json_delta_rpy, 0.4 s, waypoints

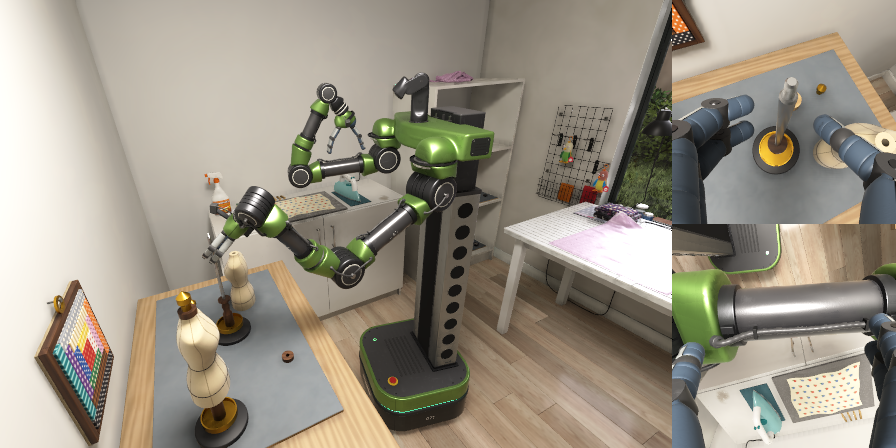R 252 -229 1283, 0 0 -100, 100 0 0, 126, tips 0 -75 146, 12 74 147, -12 74 147. L 761 283 1151, 69 -17 -71, -24 -97 0, 47, tips 0 33 145, 12 -32 146, -12 -32 146. Base. Camera 575 1137 1599, -17 -89 -43, -98 21 -5

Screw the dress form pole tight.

{"right": {"position": {"x": 0.0, "y": 0.1, "z": 0.0}, "rotation": {"roll": 0.1, "pitch": 0.0, "yaw": 0.0}}, "left": {"position": {"x": -0.3, "y": -2.5, "z": -121.7}, "rotation": {"roll": -2.3, "pitch": -9.7, "yaw": 23.4}, "thumb": {"thumb_x": 0.0, "thumb_y": 0.2, "thumb_z": -0.3}, "index": {"index_x": 0.0, "index_y": -0.1, "index_z": -0.2}, "middle": {"middle_x": 0.0, "middle_y": 0.2, "middle_z": -0.5}}, "base": {"forward": 0.1, "left": 0.2, "turn_left": 0.0}}
